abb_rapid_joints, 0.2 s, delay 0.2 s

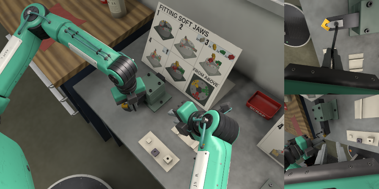R joints 100 32 -92 77 -43 73 27, 655 -57 242, -18 69 -70, 16 -68 -71, 24. L joints 110 30 -104 101 108 -83 -28, 568 100 159, -2 -2 -100, 100 -9 -2, 5. Torso joints 550. Base. Camera 485 -362 944, 14 52 -84, 88 -46 -13
T_ROB_R: MoveAbsJ [100.3,32.3,-91.5,77.2,-42.9,73.2,27.1], vmax, fine, tool0;
T_ROB_R: g_MoveTo 24.3;
T_ROB_L: MoveAbsJ [110.2,30.3,-104.5,100.5,107.6,-82.6,-28.5], vmax, fine, tool0;
T_ROB_L: g_MoveTo 5.0;
Set_torso [550.1];
Set_base [0.0,0.0,0.0];

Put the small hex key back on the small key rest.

T_ROB_L: MoveAbsJ [108.6,29.6,-102.5,92.5,116.5,-80.3,-13.7], vmax, fine, tool0;
T_ROB_L: g_MoveTo 0.0;
Set_base [-0.2,0.0,0.0];
